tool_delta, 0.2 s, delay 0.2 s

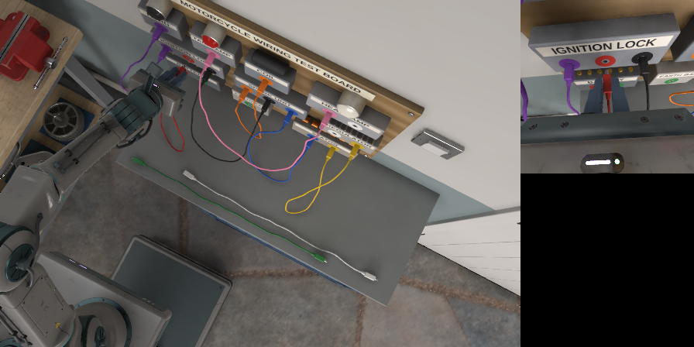R -184 1099 400, 36 66 66, 88 -1 -47, 11. Base. Camera 1335, 0 99 16, 100 0 0

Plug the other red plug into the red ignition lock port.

R500500500500500500489 B500500500
